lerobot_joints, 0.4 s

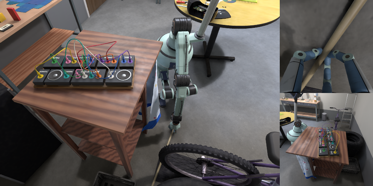R joints 9 115 39 10 13 -73, 359 -75 15, -1 0 -100, 57 82 0, 11, tips 0 -20 147, 5 8 143, -7 8 142. Torso joints 15. Base. Camera 1029 -449 1478, -63 7 -77, 17 98 -5
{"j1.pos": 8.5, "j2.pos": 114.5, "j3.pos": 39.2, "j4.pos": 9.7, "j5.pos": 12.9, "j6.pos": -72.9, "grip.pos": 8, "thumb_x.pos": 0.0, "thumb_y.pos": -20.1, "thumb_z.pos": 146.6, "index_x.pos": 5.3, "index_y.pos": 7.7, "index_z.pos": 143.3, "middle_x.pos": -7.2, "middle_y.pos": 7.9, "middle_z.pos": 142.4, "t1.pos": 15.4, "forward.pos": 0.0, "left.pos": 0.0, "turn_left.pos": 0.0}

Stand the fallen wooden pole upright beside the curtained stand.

{"j1.pos": 7.0, "j2.pos": 113.1, "j3.pos": 41.2, "j4.pos": 8.6, "j5.pos": 12.2, "j6.pos": -69.9, "grip.pos": 0, "thumb_x.pos": 0.0, "thumb_y.pos": -4.2, "thumb_z.pos": 138.5, "index_x.pos": -4.6, "index_y.pos": -2.9, "index_z.pos": 136.2, "middle_x.pos": 1.1, "middle_y.pos": -0.8, "middle_z.pos": 136.6, "t1.pos": 15.4, "forward.pos": 0.0, "left.pos": 0.0, "turn_left.pos": 0.0}
